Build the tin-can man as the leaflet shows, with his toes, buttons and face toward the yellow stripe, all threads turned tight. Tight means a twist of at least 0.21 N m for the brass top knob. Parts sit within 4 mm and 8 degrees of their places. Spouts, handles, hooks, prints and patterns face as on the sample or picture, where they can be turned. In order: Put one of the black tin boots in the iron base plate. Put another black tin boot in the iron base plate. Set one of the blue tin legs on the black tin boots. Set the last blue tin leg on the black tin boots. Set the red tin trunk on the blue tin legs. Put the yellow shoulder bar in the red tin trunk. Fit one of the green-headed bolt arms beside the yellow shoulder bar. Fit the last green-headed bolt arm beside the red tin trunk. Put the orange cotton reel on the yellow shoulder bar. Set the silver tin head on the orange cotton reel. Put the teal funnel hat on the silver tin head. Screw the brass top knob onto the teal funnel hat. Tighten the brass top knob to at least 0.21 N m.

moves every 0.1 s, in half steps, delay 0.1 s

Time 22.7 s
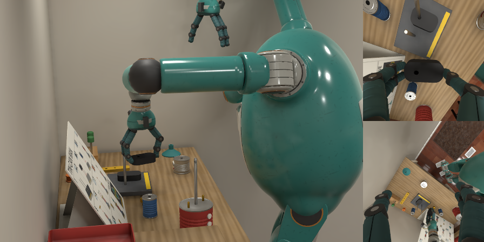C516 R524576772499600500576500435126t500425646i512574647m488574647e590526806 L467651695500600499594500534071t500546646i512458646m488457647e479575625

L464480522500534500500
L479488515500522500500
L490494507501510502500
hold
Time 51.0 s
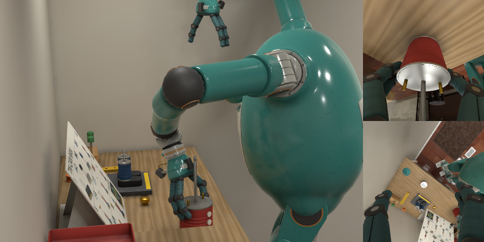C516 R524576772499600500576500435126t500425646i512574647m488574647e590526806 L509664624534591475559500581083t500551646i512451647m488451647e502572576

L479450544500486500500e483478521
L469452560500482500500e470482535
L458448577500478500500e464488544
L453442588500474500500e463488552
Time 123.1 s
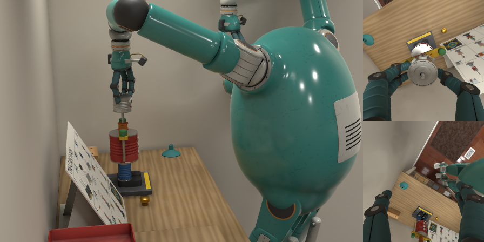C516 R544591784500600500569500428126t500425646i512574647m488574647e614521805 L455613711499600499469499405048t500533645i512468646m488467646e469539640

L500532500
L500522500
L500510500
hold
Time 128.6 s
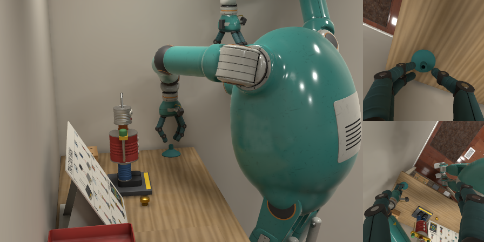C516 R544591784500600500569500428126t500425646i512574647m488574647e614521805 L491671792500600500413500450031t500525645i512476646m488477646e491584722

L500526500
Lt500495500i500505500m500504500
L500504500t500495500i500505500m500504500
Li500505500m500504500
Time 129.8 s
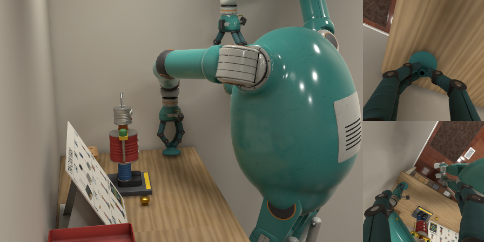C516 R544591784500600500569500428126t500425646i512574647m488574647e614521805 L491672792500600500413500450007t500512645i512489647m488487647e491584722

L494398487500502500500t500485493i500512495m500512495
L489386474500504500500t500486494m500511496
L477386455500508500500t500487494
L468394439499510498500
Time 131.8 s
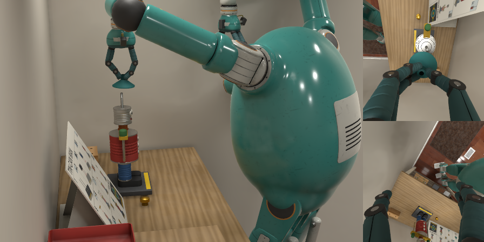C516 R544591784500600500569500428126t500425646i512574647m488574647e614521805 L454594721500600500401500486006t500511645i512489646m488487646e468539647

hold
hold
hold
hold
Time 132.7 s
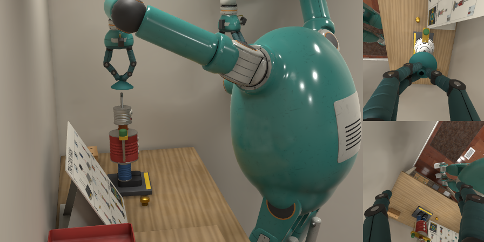C516 R544591784500600500569500428126t500425646i512574647m488574647e614521805 L454595715503600500401503486006t500511645i512489646m488487646e468540642

L498512472
L499516488
L499518498e501500497
L500514500e501496502
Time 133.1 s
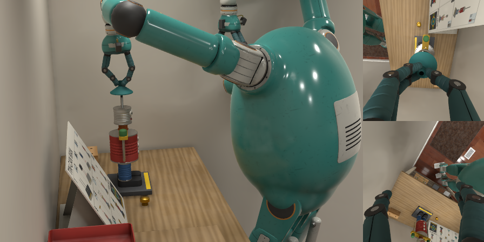C516 R544591784500600500569500428126t500425646i512574647m488574647e614521805 L453599711505600499401505486006t500511645i512489646m488487646e468542639

L501506502
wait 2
L500500500
L500502500
L500514500
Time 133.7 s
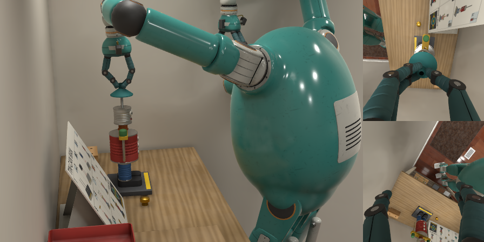C516 R544591784500600500569500428126t500425646i512574647m488574647e614521805 L453600711505600499401505486006t500511645i512489646m488487646e469541639

L500528500
L500538500
L500540500
L500532500
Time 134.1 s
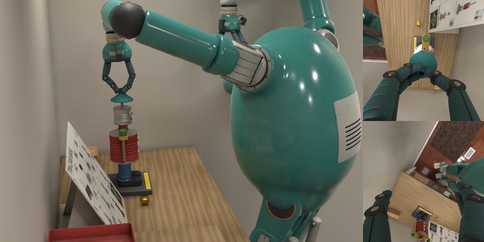C516 R544591784500600500569500428126t500425646i512574647m488574647e614521805 L453605711505600499401505486006t500511645i512489646m488487646e468543639

L499522498
L500512500
L500504500
Lt500488495i500510496m500510496
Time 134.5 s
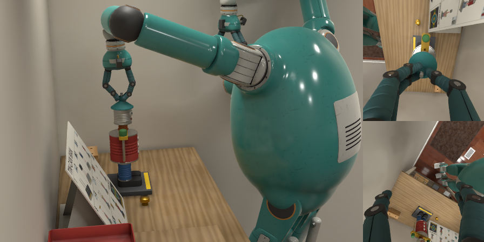C516 R544591784500600500569500428126t500425646i512574647m488574647e614521805 L453610711505600499401505486005t500511645i512490646m488487646e467545639

hold
Lt500491496i500508497m500508497
Lt500497499i500503499m500503499
Lt500501500i500499500m500499500
L500500500t500502500i500498500m500498500
Lt500503500i500497500m500497500
Lt500504500i500496500m500496500
Lt500509500i500490500m500491500
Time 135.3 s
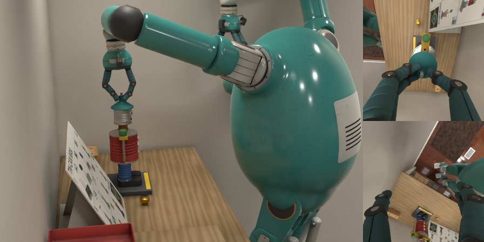C516 R544591784500600500569500428126t500425646i512574647m488574647e614521805 L453610711505600499401505486011t500514645i512487647m488485646e467545639

Lt500507500i500492500m500494500
Li500495500m500497500
hold
hold
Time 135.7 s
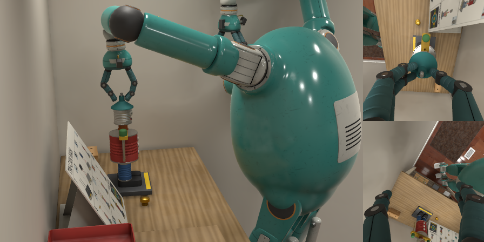C516 R544591784500600500569500428126t500425646i512574647m488574647e614521805 L453610711505600499401505486025t500522645i512479647m488479646e467545639

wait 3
L500486500
L500472500
L501462497
L503460493500498500500t500505500i500495500m500495500
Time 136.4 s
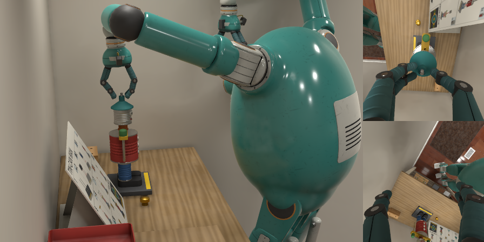C516 R544591784500600500569500428126t500425646i512574647m488574647e614521805 L453606711505600499401505486025t500522645i512479647m488479646e468543639

L507478488t500508500i500492500m500492500
L511502480498496501500
L517530464499494503500
L522552451501492504500
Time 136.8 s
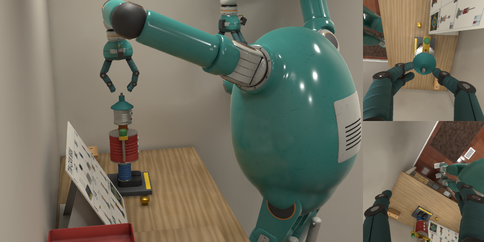C516 R544591784500600500569500428126t500425646i512574647m488574647e614521805 L455602709505600499401505484038t500528645i512473647m488473646e469543636

L528574435501488504500
L534592429499486503500
L531604432499486503500e518526444
L527610440499486503500e514526457
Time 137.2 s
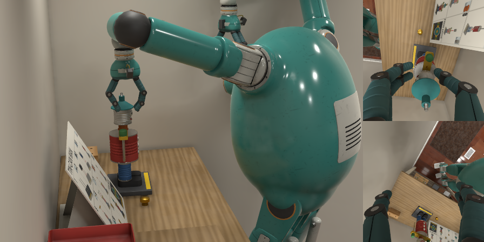C516 R544591784500600500569500428126t500425646i512574647m488574647e614521805 L461617696502600499403501476041t500530645i512471647m488471646e472548623

L524616447501486502500e507532468
L522620454500484500500e499532481
L520620455500484500500e494534492
L519612458501486502500
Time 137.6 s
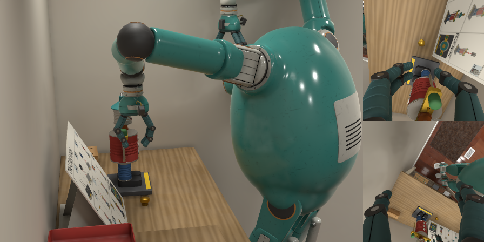C516 R544591784500600500569500428126t500425646i512574647m488574647e614521805 L467646683500600500407500464041t500530645i512471647m488471646e473556616

L519604460500488500500
L515584468500490500500
L509558477500494500500
L507538485500496500500
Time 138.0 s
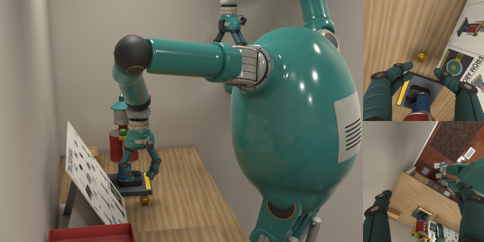C516 R544591784500600500569500428126t500425646i512574647m488574647e614521805 L470665676500600500410500457041t500530645i512471647m488471646e472562616

L503518493
hold
hold
R500500500
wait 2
L502512503
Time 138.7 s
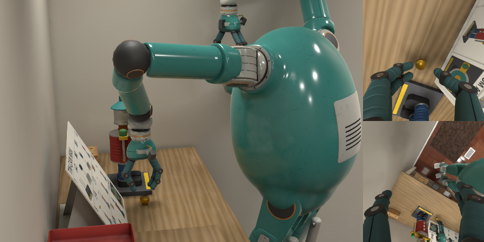C516 R544591784500600500569500428126t500425646i512574647m488574647e614521805 L471670674500600500411500455041t500530645i512471647m488471646e471564616

L505526507
L505538507
L503542505t500496500i500504500m500503500e484520523
L501536502t500488500i500512500m500511500e487516521
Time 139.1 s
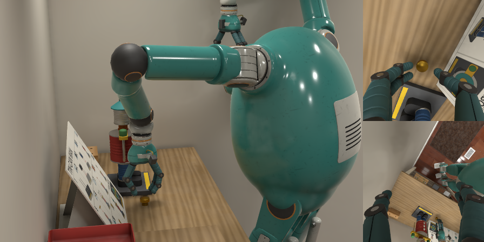C516 R544591784500600500569500428126t500425646i512574647m488574647e614521805 L472675675500600500411500455041t500530645i512471647m488471646e469567619

L501526502i500512500e492514510
L500514500t500493500i500505500m500511500e497508502
Lt500501500i500502500m500504500e498500501
Lt500495498i500505498
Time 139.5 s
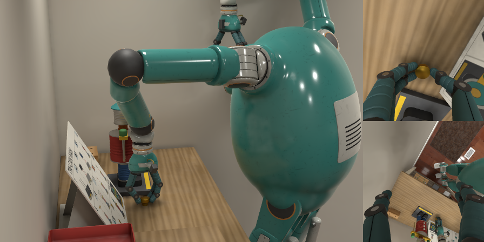C516 R544591784500600500569500428126t500425646i512574647m488574647e614521805 L472681675500600500411500455023t500521646i512480647m488480646e467570622

Lt500486495i500512496m500508497
Lt500477491i500517494m500514495
Lt500477490i500517494m500515494
L500498500i500517494m500515494
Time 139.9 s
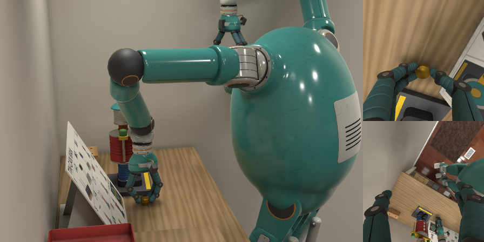C516 R544591784500600500569500428126t500425646i512574647m488574647e614521805 L472681675500600500411500455021t500519645i512481646m488481646e467570622

L500488500t500480491
L500472500t500481492
L499448503501498502500m500514495
L498426504500496500500t500482492i500516494
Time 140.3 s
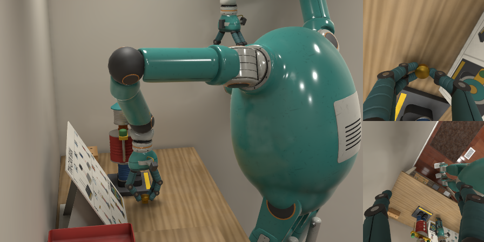C516 R544591784500600500569500428126t500425646i512574647m488574647e614521805 L472678675500600500411500455020t500518645i512481647m488481646e468568620

L493402512500490500500
L489388520500484500500
L486382526502478499500e525452480
L484380530501474497500
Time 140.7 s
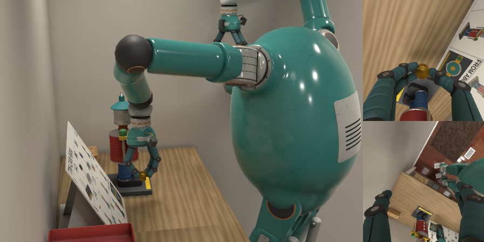C516 R544591784500600500569500428126t500425646i512574647m488574647e614521805 L470655678499600500415500447020t500518645i512481647m488481646e475557613

L484382533499472498500
L482382534500470500500
L481382532500470500500
L482384534499472498500
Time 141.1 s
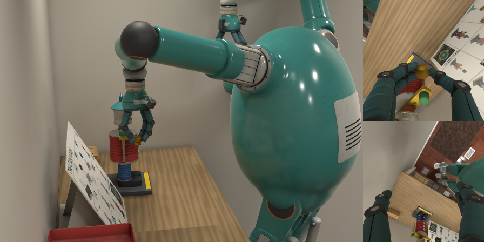C516 R544591784500600500569500428126t500425646i512574647m488574647e614521805 L466628685500600501429500430020t500518645i512481647m488481646e477550613

L479390541500472500500
L474400547500472500500e489464541
L467418559500472500500
L463436569500472500500
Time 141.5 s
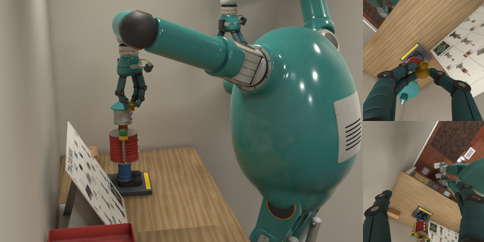C516 R544591784500600500569500428126t500425646i512574647m488574647e614521805 L462608693500600500443500418020t500519645i512481647m488481646e475545619

L461458570500476500500
L464476564500480500500
L474490547500486500500
L483496531500492500500
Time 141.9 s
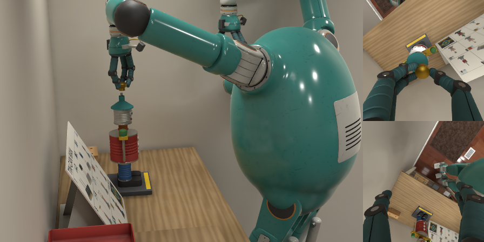C516 R544591784500600500569500428126t500425646i512574647m488574647e614521805 L454598707500600500459500409020t500518645i512481647m488481646e470540634

L491498516501496502500
hold
hold
hold
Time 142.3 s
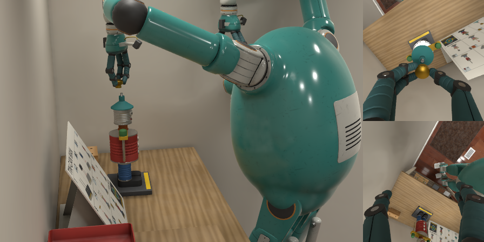C516 R544591784500600500569500428126t500425646i512574647m488574647e614521805 L452597712500600500463500407020t500518645i512481647m488481646e469540638

hold
hold
hold
L508506497
L515512497
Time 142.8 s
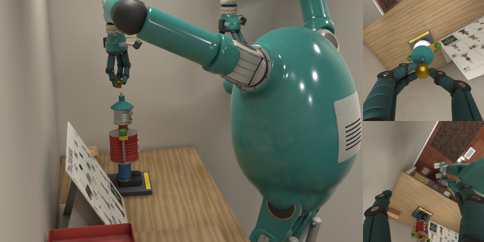C516 R544591784500600500569500428126t500425646i512574647m488574647e614521805 L452598711500600500462500407020t500518645i512481647m488481646e469540638

L512516497
L506516498
L502516499
L500512500
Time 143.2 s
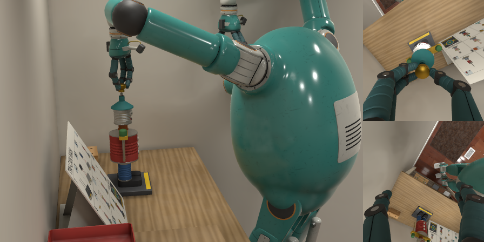C516 R544591784500600500569500428126t500425646i512574647m488574647e614521805 L454601711499600500462500407020t500518645i512481647m488481646e469541637

L500506500
hold
hold
L500502500
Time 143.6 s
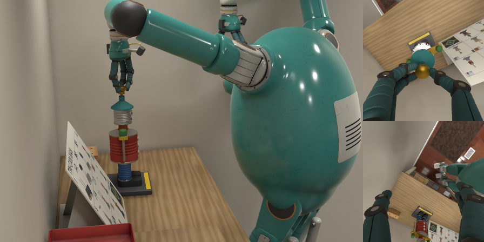C516 R544591784500600500569500428126t500425646i512574647m488574647e614521805 L454602711500600500462500407020t500518645i512481647m488481646e469541637

hold
L500502500
hold
hold
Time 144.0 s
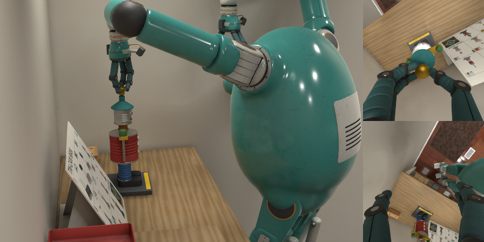C516 R544591784500600500569500428126t500425646i512574647m488574647e614521805 L454603711500600500462500407020t500518645i512481647m488481646e469542637

hold
L500500500
L500502500
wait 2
L500502500500546500500
L499502498500594500500e497506499
L499502498498612501500
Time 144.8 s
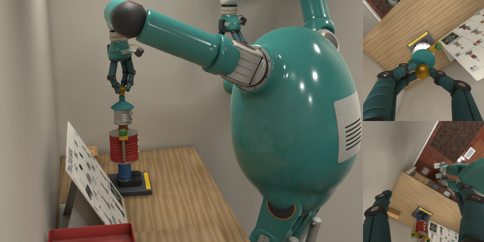C516 R544591784500600500569500428126t500425646i512574647m488574647e614521805 L454603711500600501434501425020t500518645i512481646m488481646e469542637

L498502501498614501500
L498502501498614501500
L500502500500614500500t500483493m500515494e497508499
L500502500501614502500
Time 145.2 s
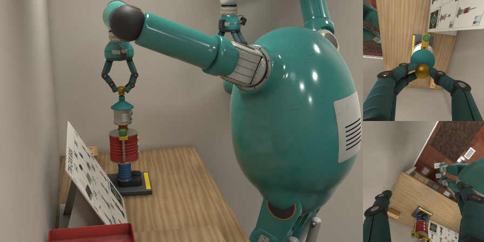C516 R544591784500600500569500428126t500425646i512574647m488574647e614521805 L454603711500600500401500489020t500518645i512481646m488481646e468544638

L500502500499614503500
L500502500498612501500
L501502502498614501500e497506502
L501502502500616500500t500481492
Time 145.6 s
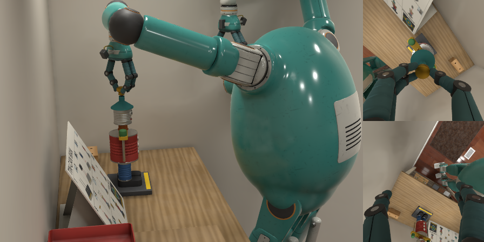C516 R544591784500600500569500428126t500425646i512574647m488574647e614521805 L454603712500600500433500574020t500519645i512482646m488482646e467546638

L500502500500614500500
L500502500499614503500
L502502499499614503500
L503502501500614500500e497506499
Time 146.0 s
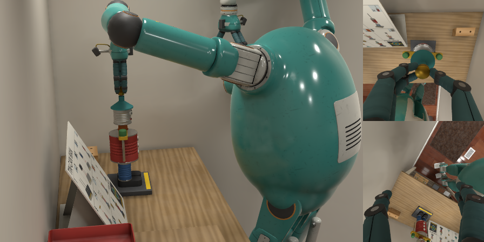C516 R544591784500600500569500428126t500425646i512574647m488574647e614521805 L454603712500600500501500600020t500519645i512482646m488482646e466548638

L502502499500612500500
L502502499498612501500
L502502499498614501500
L502502499500614500500e499506498
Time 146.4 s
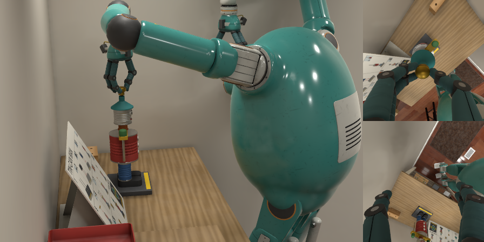C516 R544591784500600500569500428126t500425646i512574647m488574647e614521805 L455603712500600499582500557020t500519645i512482646m488482646e465551638

L501500497500614500500
L501500497501614502500
L499502498501614502500
L499502498498614501500e499506498
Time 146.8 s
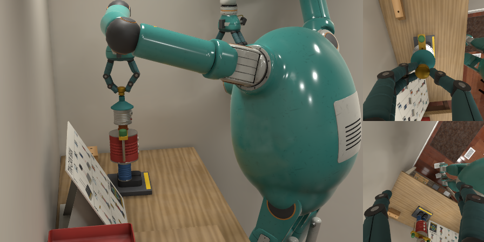C516 R544591784500600500569500428126t500425646i512574647m488574647e614521805 L455603711500600500597500476020t500519645i512482646m488482646e464553637

L499502498498614501500
L499502498500612500500
L499502498500606500500
L500502500501566502500
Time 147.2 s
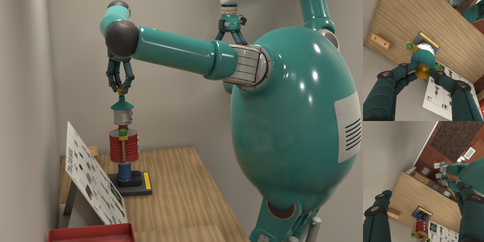C516 R544591784500600500569500428126t500425646i512574647m488574647e614521805 L454603711500600500556500417020t500519645i512481646m488482646e464554637

L500500500500524500500
L502500499500504500500
hold
hold
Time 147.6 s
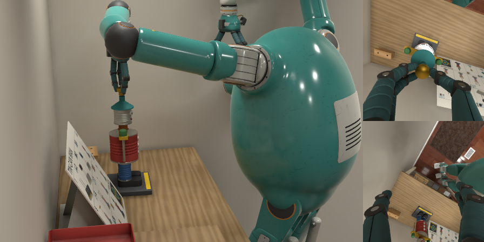C516 R544591784500600500569500428126t500425646i512574647m488574647e614521805 L455603711500600500539500408020t500519645i512482646m488482646e464555637

L500502500t500486495i500512496m500512496
Lt500495499i500504499m500504499
Lt500501500i500499500m500499500
Lt500502500i500498500m500498500
Lt500503500i500497500m500497500
Lt500503500i500497500
Lm500498500
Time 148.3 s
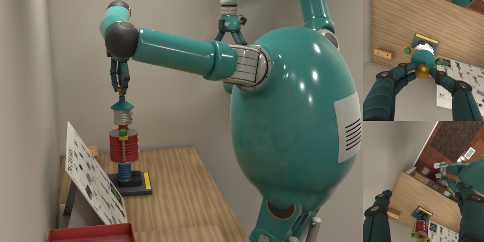C516 R544591784500600500569500428126t500425646i512574647m488574647e614521805 L455603711500600500539500408026t500522645i512479647m488478646e464555637

hold
L500500500500492500500
L500500500500452500500t500501500e503490501
L500500500500410500500
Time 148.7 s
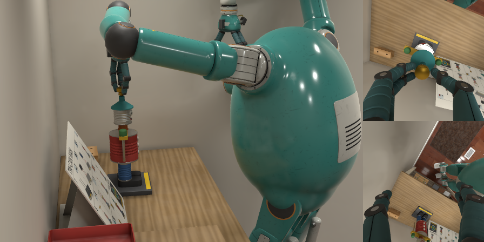C516 R544591784500600500569500428126t500425646i512574647m488574647e614521805 L455603711500600500545500411029t500523645i512477647m488477646e464555637

L499498503500390500500t500501500m500499500
L499500503501386497500t500501500i500499500
L499500503502384499500e504486499
L500500500500384500500
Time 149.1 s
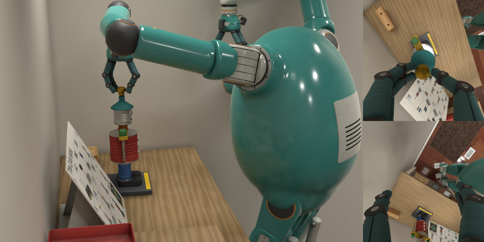C516 R544591784500600500569500428126t500425646i512574647m488574647e614521805 L454603711500600500598500482031t500524645i512476647m488476646e465553638

L500498500500384500500
L500500500502384499500
L498502501502384499500e504488499
L498502501502384499500
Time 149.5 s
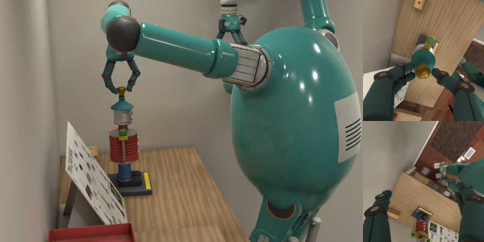C516 R544591784500600500569500428126t500425646i512574647m488574647e614521805 L454603711500600500584500554031t500525645i512476647m488476646e465551638

L498498501500386500500
L500500500499386498500
L500500500502386499500
L500500500502386499500e504486499
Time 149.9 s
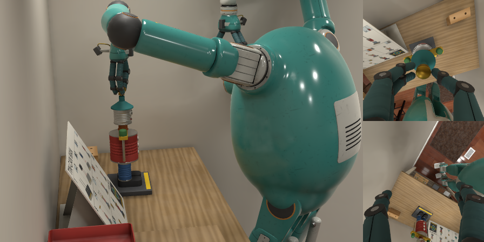C516 R544591784500600500569500428126t500425646i512574647m488574647e614521805 L454603712500600500504500600031t500525645i512476647m488476646e466549638

L499500498500384500500
L500500500500384500500
L498498501502386499500
L499500498501386497500e506488501
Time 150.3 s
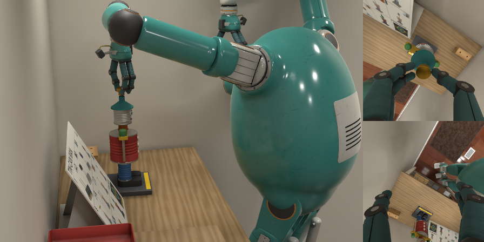C516 R544591784500600500569500428126t500425646i512574647m488574647e614521805 L454603712500600500427500568031t500525645i512476647m488476646e467547638

L499500498499384498500
L500500500500386500500
L500504500502386499500
L499500498502386499500e504488499
